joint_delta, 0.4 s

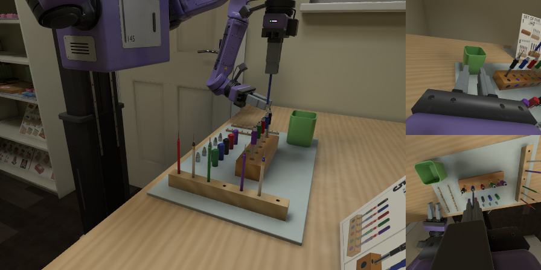R joints 120 12 61 80 -29 -91 86, 530 -24 251, 0 0 -100, -4 -100 0, 5. L joints 114 7 6 127 -52 106 134, 494 165 109, 93 -29 -21, -30 -95 0, 23. Torso joints 756. Base. Camera 630 -701 333, -36 86 -37, 92 39 2

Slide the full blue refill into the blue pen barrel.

R493497495500491511497495 B500500500
